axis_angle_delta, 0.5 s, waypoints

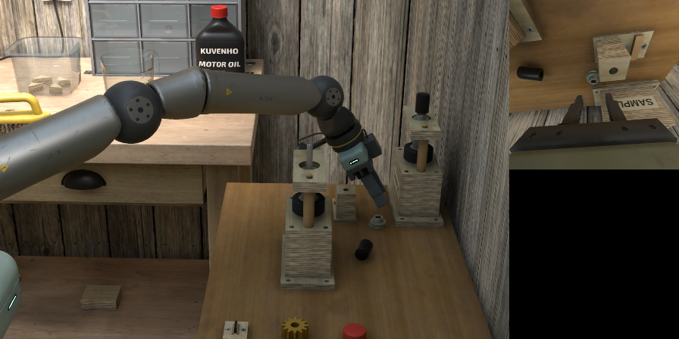R 760 405 67, 50 -1 -86, 3 100 0, 42. Camera 578 -954 748, -4 91 -42, 100 4 -1

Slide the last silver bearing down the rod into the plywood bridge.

position: 0.2 0.0 -2.3; rotation: -0.24 -0.36 -0.90 1.1
